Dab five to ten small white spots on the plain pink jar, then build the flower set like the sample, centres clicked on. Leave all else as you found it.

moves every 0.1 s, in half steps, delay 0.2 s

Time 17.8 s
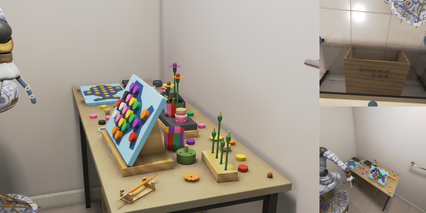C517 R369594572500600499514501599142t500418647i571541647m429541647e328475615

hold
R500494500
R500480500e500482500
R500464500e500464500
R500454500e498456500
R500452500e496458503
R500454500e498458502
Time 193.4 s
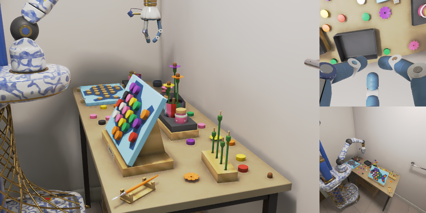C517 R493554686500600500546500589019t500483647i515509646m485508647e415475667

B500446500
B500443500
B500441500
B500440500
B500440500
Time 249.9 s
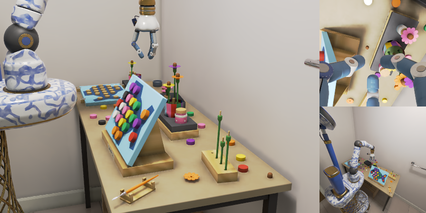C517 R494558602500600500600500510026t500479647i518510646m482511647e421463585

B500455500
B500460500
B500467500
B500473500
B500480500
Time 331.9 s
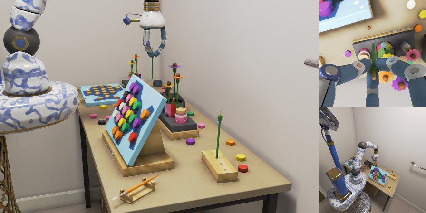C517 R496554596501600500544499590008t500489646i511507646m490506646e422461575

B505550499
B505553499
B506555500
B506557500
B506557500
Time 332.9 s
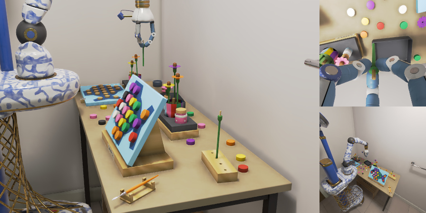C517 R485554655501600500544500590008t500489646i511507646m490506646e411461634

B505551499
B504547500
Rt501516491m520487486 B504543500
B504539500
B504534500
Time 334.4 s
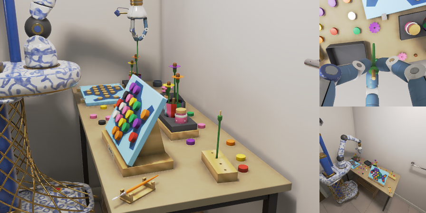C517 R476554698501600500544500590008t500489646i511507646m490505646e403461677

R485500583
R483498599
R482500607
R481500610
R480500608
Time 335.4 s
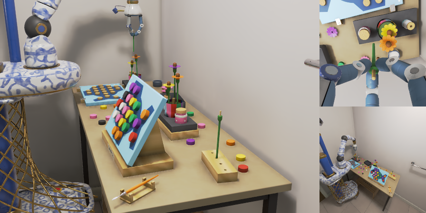C517 R468553751501600500544500590008t500489646i511507646m490505646e409470698

R485530597
R485556585
R490580560
R495594535
R498582514
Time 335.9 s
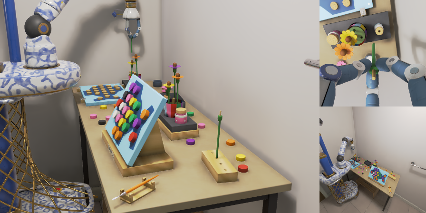C517 R464562774501600500544500590008t500489646i511507646m490505646e413479711

R499560504
R500530500
R500510500
hold
hold
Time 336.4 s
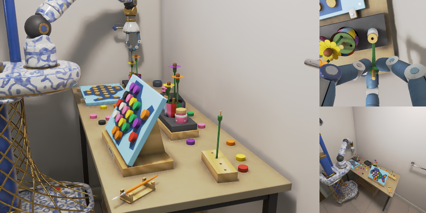C517 R463579777501600500544499590008t500489646i511507646m490505646e416487717

R497516496498500498500
R495534497
R496534499
R498524498
R500518498
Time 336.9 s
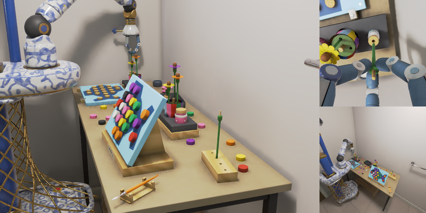C517 R463583777502600499544500590008t500489646i511507646m490505646e416488718

R500518498
hold
R500502500
hold
hold
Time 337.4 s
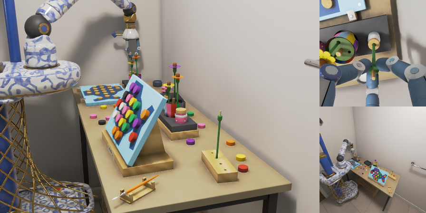C517 R463587776502600499544500590008t500489646i511507646m490505646e417489719

hold
R500516500
R500532500t501516491
R500542500t501516491
R500544498t501516491
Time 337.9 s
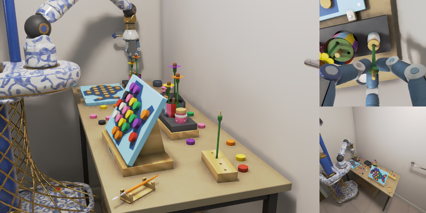C517 R463590777502600499544500590008t500489646i511507646m490505646e417490719

R500546498t501516491
R500544500t501516491
R500534500t501516491
R500524500t501516491
R500512500t501516491
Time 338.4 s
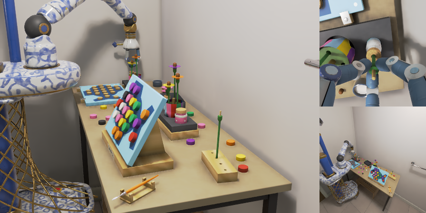C517 R462603777502600499544500590008t500489646i511507646m490505646e420497722

Rt501516491
R500500498500502500500t501516491
Rt501516491
Rt501516491
Rt501516491i479487485
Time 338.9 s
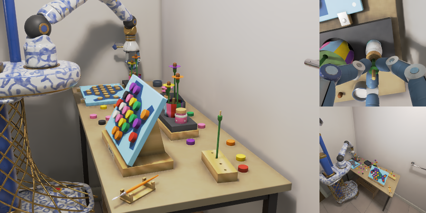C517 R462604776502600499545500589008t500489646i511507646m490505646e420497723

Rt501512494i484490490m516491490
Rt500504498i494497497m506497497
R500498500t500499500i500501500m499500500
Rt500499500i501501500m499501500
Rt500498500i501501500m499501500
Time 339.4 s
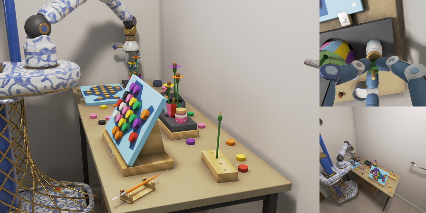C517 R462604776502600499545500589010t500488646i512507646m489506646e420497722

Rt500498499i502501499m499501499
Rt500496499i503502499m497502499
Rt500497500
Rt500497500i502501500m497502500
Rt500498501i501500501m498501501
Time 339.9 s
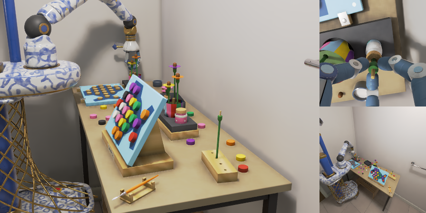C517 R462604776502600499545500589016t500485645i515509645m486508646e420497722

Rt500498501m499501501
hold
Rt500499500
hold
hold
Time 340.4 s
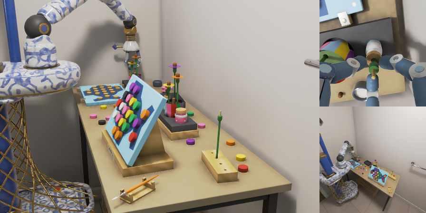C517 R462604776502600499545500589021t500482647i516509646m484509646e420497722

R500478500
R502456500t500497500i503502500m497502500
R506438497t500491500i508505500m492505500
R516430496t500486500i512507500m488507500
R537426493t500486500i513507500m487507500
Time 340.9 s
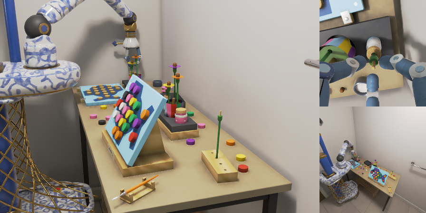C517 R463598776502600499545500589024t500480646i517510646m483510646e419495721

R559430486m491505500
R573446474500506500500
R580464465500512500500
R574490453500522500500
R567512442500530500500
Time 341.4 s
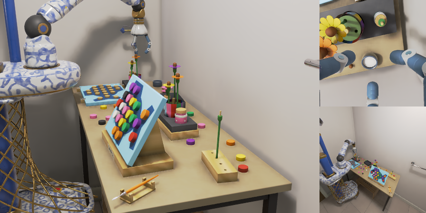C517 R477580772502600500547500588055t500465646i531518646m469518646e422492716

R559522441502534500500
R555526442502534500500
R553528442500534500500
R551528443500536500500
R551528443500536500500
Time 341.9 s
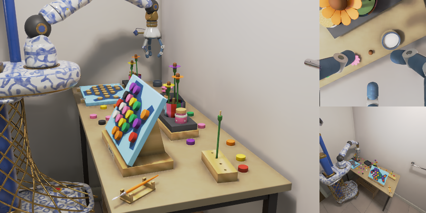C517 R495585755501600500573499569056t500464646i531518646m469518646e431498710

R549532443500534500500
R547546445500532500500
R544562450500530500500
R533578461500524500500
R522586473500516500500
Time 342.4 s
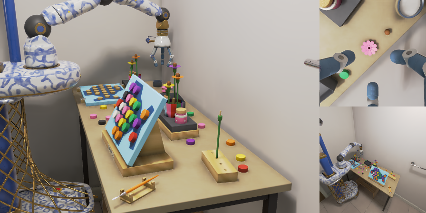C517 R508597740500600500591500542056t500464646i531518646m469518646e439508705

R510572486
R503552495500502498500
R500528500
hold
hold
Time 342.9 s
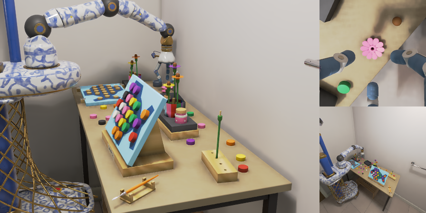C517 R511613736500600500594500535056t500464646i531518646m469518646e443518705

hold
hold
hold
R500498500
hold
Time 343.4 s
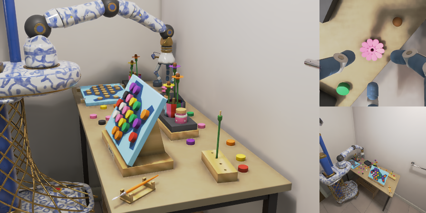C517 R511614736500600500594500535056t500464646i531518646m469518646e443519705

hold
R498516500
R496534501
R496544501
R496544501
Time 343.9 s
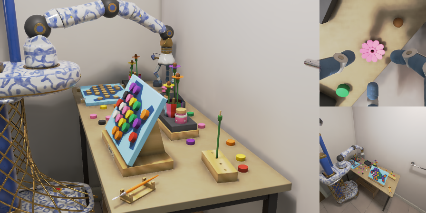C517 R511616736500600500594500535056t500464646i531518646m469518646e443519705

R498538500
R500530498
R500516498
R500504500
hold
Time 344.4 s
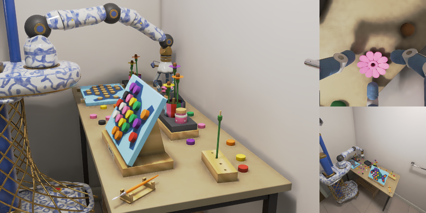C517 R510626736500600500594500535056t500464646i531518646m469518646e445526706

hold
R500504500t500502500i498499500m502499500
R500508500t500508500i493496500m507496500
Rt500511500i490495500m510494500
Rt500501500i498499500m502499500
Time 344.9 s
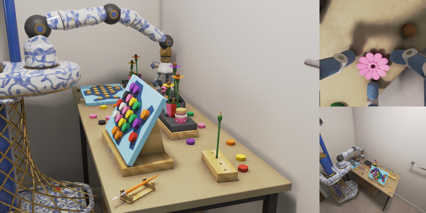C517 R510627736500600500594500535052t500467646i530517646m471517646e445527706

R498504500t500501499i497498499m503498499
R498508500
R500508498t500504499i496497499m505498499
hold
hold
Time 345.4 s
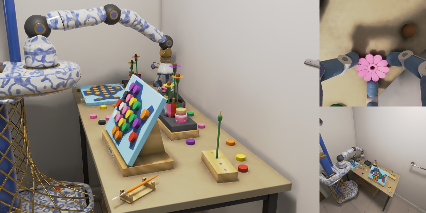C517 R511627736501600500594499535044t500470646i526515646m474514646e445527706

R498508500500500502500
hold
hold
R498484500
R498456500
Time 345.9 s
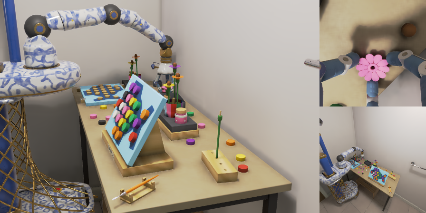C517 R511627736501600500594499535043t500471646i526515646m475514646e445528706

R498424500i495498499
R496404501
R496396503500498500500
R493396505500496500500
R489396510500494502500
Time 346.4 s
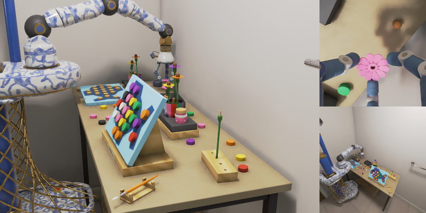C517 R510610737501600500594499535043t500471646i526515647m475514646e443517705

R484396512498494502500
R476400519498490502500
R467410527500484500500
R451428541500478500500
R437452553500472502500
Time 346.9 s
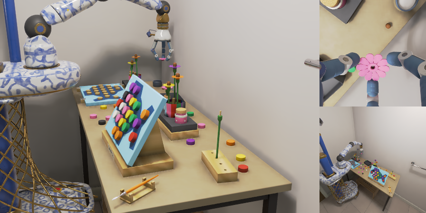C517 R505582741500600500591500542043t500471646i526515647m475514646e436501704

R428476562500468502500
R424494563498466500500
R422500563498464500500
R424500565500464502500
R424502563500466502500
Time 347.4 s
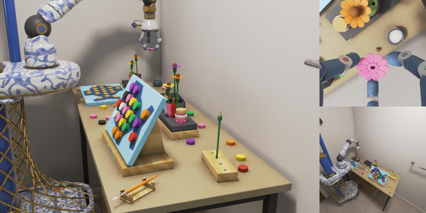C517 R487573756501600500575500566043t500471646i526515647m475514646e426489708

R424504563500466502500
R426518563500466502500
R433536556500470502500
R457544536502480500500
R480542515502490500500
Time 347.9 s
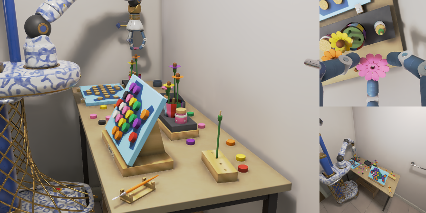C517 R467576773499600499550501587043t500471646i526515647m475514646e418486714

R495524505
R500508500500500500500
hold
hold
hold
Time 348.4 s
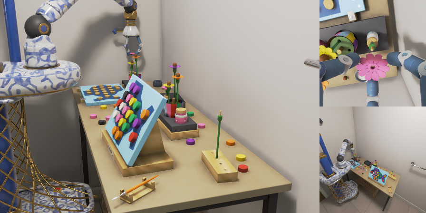C517 R462584777500600500543500590043t500471646i526515647m475514646e417489718

R500500500
R500512500
R500534498502500500500
R502546498
R502544498502500500500
R500536498
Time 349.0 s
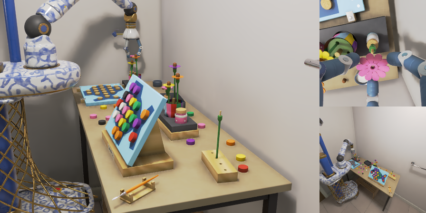C517 R463590777500600501543499590043t500471646i526515647m475514646e419491718

R500526500502500500500
R500520500
R500518500
R500518500
R500518500
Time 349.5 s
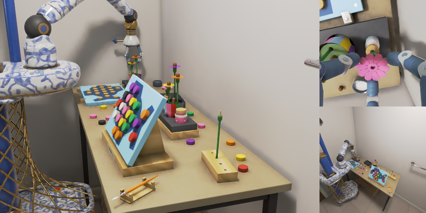C517 R463597777500600502543499590043t500471646i526515647m475514646e420494720

R500514500
R500508500
hold
hold
hold
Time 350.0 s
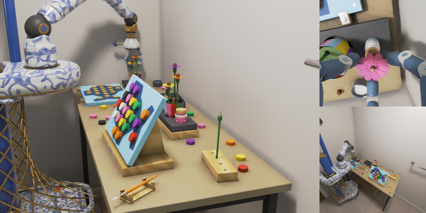C517 R463601777500600502543499590043t500471646i526515647m475514646e421496720

Rt500501500i497499499m502499499
Rt500499500i499500500m501500500
R500498500i501501500m499501500
Rt500498500i502501500m498501500
Rt500498500i502501500m498501500
Rt500497500i503501500m497502500
Rt500496500i503502500m496503500
